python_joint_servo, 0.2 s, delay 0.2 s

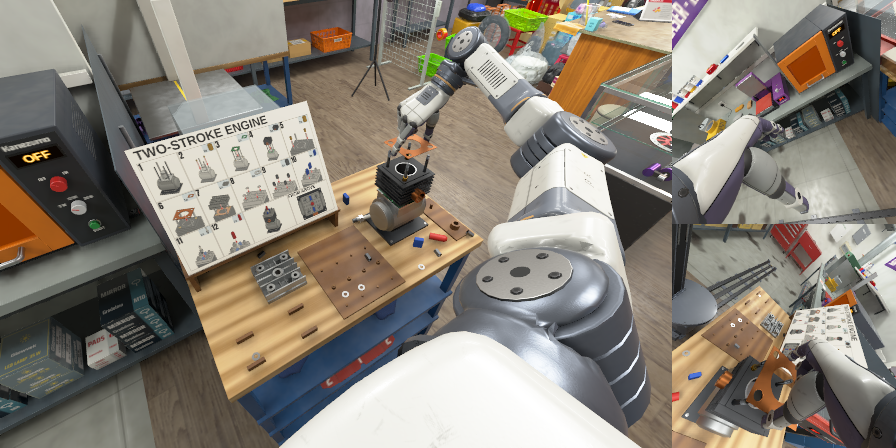R joints 50 77 -33 51 111 -103 -105, 443 -635 277, 13 -1 -99, 22 98 1, 61, tips 15 -5 125, 15 96 125, 6 45 63, -10 42 56, -22 42 51. L joints -7 88 55 110 93 -100 19, 395 467 515, 0 0 -100, -100 0 0, 96, tips 15 12 123, 21 -106 124, 4 -106 125, -13 -107 122, -28 -104 102. Torso joints 774. Base. Head -44 47. Camera 108 -56 686, 49 -47 -73, -70 -72 0
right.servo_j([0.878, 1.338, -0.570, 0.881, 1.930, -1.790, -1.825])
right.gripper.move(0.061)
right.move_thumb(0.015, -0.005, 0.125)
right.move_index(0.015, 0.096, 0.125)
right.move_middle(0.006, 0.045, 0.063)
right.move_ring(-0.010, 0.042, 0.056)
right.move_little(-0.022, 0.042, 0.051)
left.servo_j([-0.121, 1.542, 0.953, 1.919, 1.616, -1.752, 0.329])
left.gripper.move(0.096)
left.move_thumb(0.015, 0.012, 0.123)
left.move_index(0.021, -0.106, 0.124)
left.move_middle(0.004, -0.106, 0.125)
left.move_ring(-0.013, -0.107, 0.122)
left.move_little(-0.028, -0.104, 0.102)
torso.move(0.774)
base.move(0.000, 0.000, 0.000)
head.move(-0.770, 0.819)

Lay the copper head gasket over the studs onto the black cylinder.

right.servo_j([0.886, 1.313, -0.578, 0.844, 1.891, -1.797, -1.860])
right.gripper.move(0.046)
right.move_thumb(0.016, 0.017, 0.127)
right.move_index(0.016, 0.075, 0.127)
right.move_ring(-0.011, 0.043, 0.056)
right.move_little(-0.021, 0.041, 0.052)
left.servo_j([-0.122, 1.542, 0.953, 1.918, 1.615, -1.752, 0.328])
